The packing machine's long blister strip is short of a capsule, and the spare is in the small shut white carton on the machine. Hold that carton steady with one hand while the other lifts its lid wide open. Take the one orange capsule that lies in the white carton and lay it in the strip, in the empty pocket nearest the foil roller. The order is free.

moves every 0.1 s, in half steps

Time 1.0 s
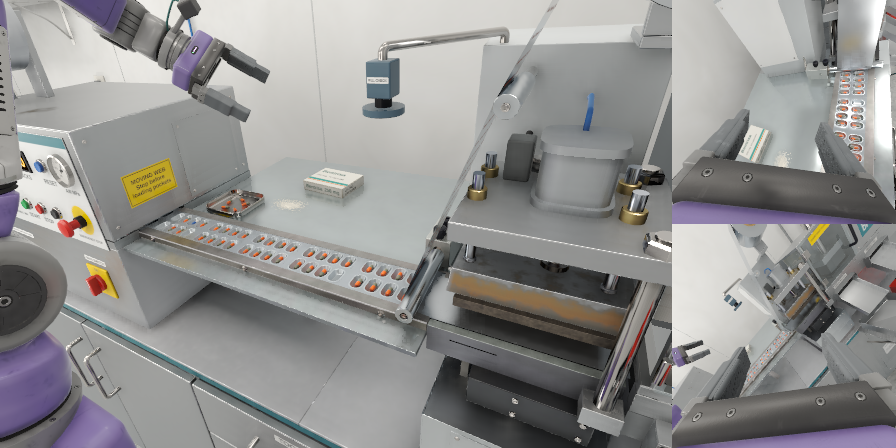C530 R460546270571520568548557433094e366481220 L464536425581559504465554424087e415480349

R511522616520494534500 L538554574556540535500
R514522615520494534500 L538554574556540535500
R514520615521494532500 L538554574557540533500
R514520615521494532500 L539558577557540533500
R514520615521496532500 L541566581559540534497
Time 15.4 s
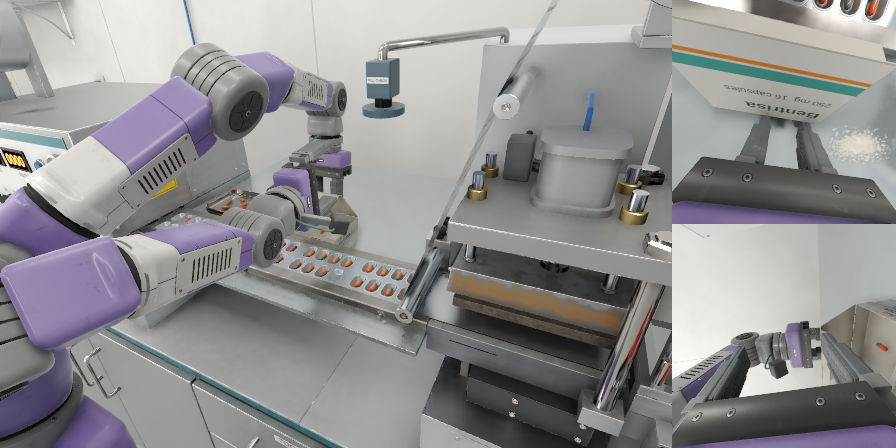C530 R491567407542500591501600500094e431546291 L488600434494599489414500551036e460524375

R496538495476500513500
R496538495476500513500
R495540497477500511500
R500548500484500506500
R502556504490500503500 L490504493
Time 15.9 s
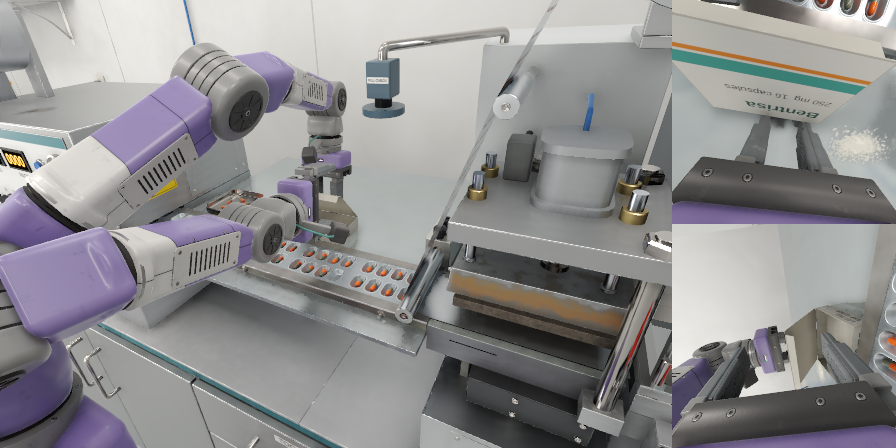C530 R491580407541522588491597479094e430545292 L488600434494599489414500551036e460524375

R502546501 L494502498
R500526500 L495494507
R498512499 L485468511
R500506500 L474440513501500498509
L463426508506502495500
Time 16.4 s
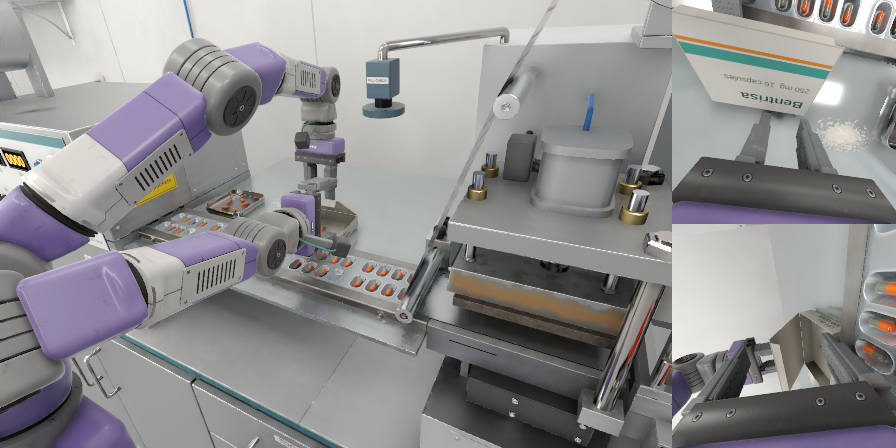C530 R491585407541523588491597479094e430551293 L484591437494599489414500551036e458523376

L458430500511506491525
L455440490519510487500
L456450483526512484520
L455456478528512481500
L455456478528512481518
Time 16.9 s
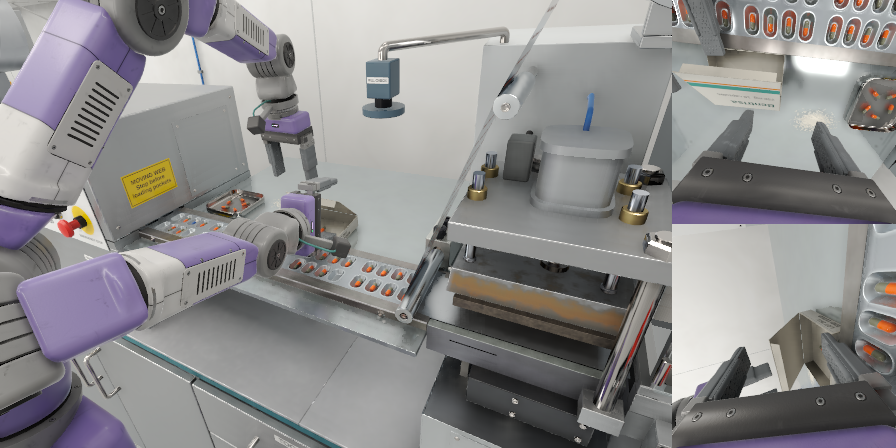C530 R491585407541523588491597479094e430551293 L472577433508599510419501559084e444497363

L455458478527514482500
L457466474527514482503
L459488464527514480500
L466510454522514479500
L479532461517512483500
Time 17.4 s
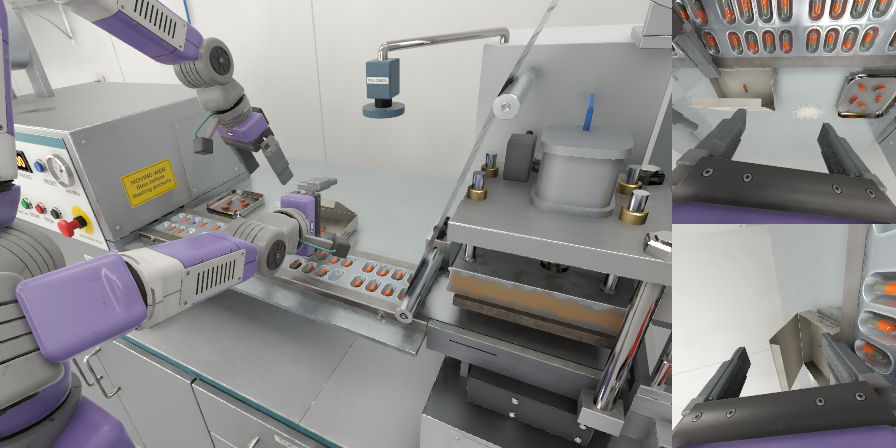C530 R491585407541523588491597479094e430551293 L462573424529591530428500569094e413482352

L490546476513510489500
L497552490506504495500
L498546499
L504534508500500500500
L511518520
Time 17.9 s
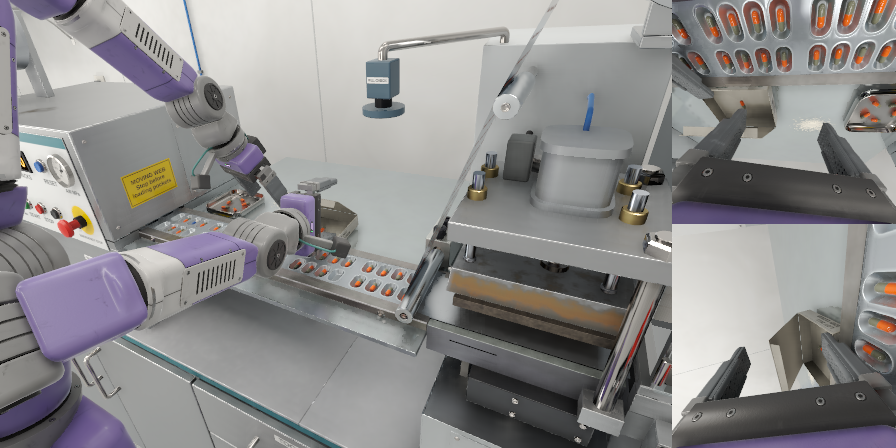C530 R491585407541523588491597479094e430551293 L461584423533589533430500571094e413483355

L516496529
L520482534
L521478539
L525480545e590516488
L532486552e601528493
